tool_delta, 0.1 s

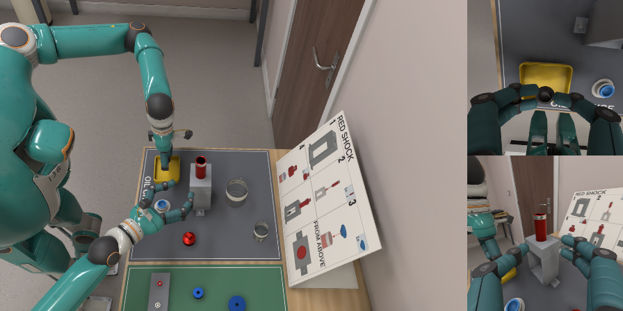R -83 811 511, 64 9 77, 77 -1 -64, 50, tips 0 -34 145, 12 33 146, -12 32 146. L -145 911 688, 0 100 0, 9 0 -100, 20, tips 0 20 129, 12 -17 131, -12 -18 131. Base. Camera 972, 6 78 62, 100 -7 0

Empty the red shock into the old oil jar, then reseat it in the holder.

R501493529499509501501t500501500i500500500m500500500 L499498502500500501485t500497499i500502499m500502499 B500500500
